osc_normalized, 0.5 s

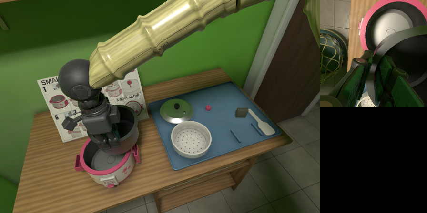R 611 180 1077, 0 0 -100, 92 -39 0, 15. Base. Camera 267 184 1531, 61 -32 -73, -52 -85 -6

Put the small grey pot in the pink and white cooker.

[-0.024, 0.325, -0.042, -0.001, -0.001, 0.079, 1.00, 0.000, 0.000, 0.000]
